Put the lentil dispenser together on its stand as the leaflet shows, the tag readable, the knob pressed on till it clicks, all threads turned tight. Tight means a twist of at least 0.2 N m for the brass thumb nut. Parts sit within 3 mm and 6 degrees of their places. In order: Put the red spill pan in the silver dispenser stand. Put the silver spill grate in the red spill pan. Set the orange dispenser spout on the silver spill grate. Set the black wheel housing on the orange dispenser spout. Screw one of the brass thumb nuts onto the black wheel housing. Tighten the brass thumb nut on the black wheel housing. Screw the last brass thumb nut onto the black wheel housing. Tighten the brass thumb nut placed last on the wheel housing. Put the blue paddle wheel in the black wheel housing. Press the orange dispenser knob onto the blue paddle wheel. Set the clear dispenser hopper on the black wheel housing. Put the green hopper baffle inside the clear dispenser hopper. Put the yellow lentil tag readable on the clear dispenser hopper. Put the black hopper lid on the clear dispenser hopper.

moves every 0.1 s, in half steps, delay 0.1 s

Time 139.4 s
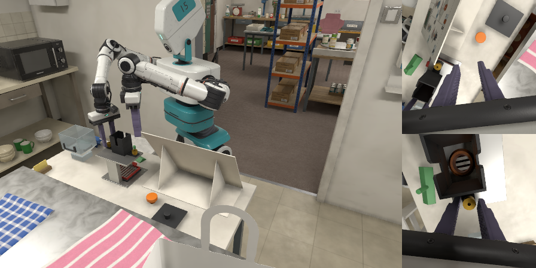C529 R392668525500600500427500431036e388573594 L440628479500600500515500401036e510587472

hold
R498500499
R500486500
R502472501
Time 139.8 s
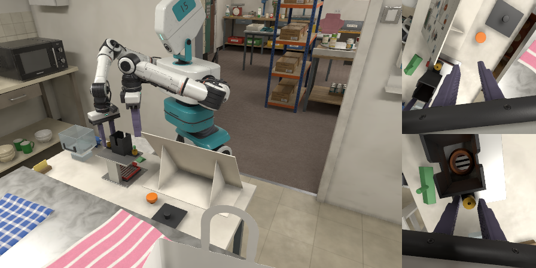C529 R392667525500600500427500431036e388572595 L440628479500600500515500401036e510587472

R500466500
R500468500
R500480500
hold
